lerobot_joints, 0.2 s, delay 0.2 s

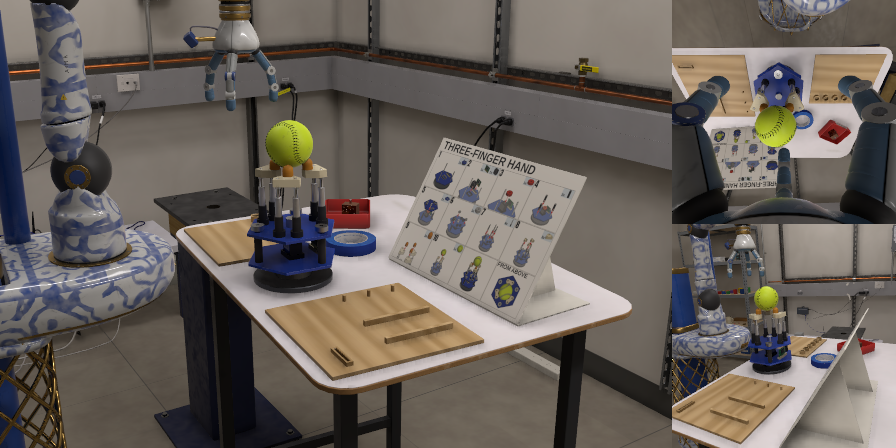R joints 18 -9 6 98 1 91 -71, 362 -58 395, -1 0 -100, 51 86 -1, 130, tips 0 -73 147, 63 36 147, -63 36 147. Torso joints 561. Base. Camera -172 -1566 650, 42 85 -31, 89 -45 -1
{"j1.pos": 18.0, "j2.pos": -8.5, "j3.pos": 6.2, "j4.pos": 98.4, "j5.pos": 0.7, "j6.pos": 90.6, "j7.pos": -71.3, "grip.pos": 91, "thumb_x.pos": 0.0, "thumb_y.pos": -73.1, "thumb_z.pos": 147.0, "index_x.pos": 63.5, "index_y.pos": 36.2, "index_z.pos": 146.9, "middle_x.pos": -62.8, "middle_y.pos": 36.4, "middle_z.pos": 147.0, "t1.pos": 561.4, "forward.pos": 0.0, "left.pos": 0.0, "turn_left.pos": 0.0}

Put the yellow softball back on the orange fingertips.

{"done": true}
